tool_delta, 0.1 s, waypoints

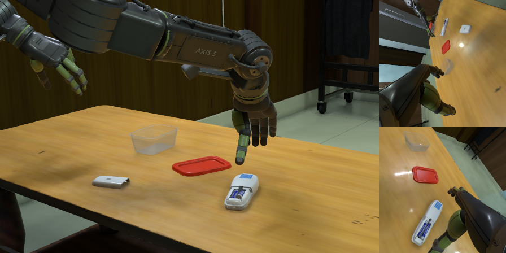R 93 355 1096, -3 99 -10, 20 10 97, 96, tips 15 -35 108, 20 129 108, 4 129 108, -13 128 106, -31 121 88. L -307 275 1427, 27 86 43, -85 1 52, 88, tips 15 5 124, 24 -98 126, 6 -98 125, -10 -41 66, -21 -39 60. Camera 430, -1 26 97, 100 3 0

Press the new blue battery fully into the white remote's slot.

R500500502498500500500t500503503i501494505m500496504r500496504l502499502 L500500500499499500501t500501500i499499500m500500500r500500500l500500500
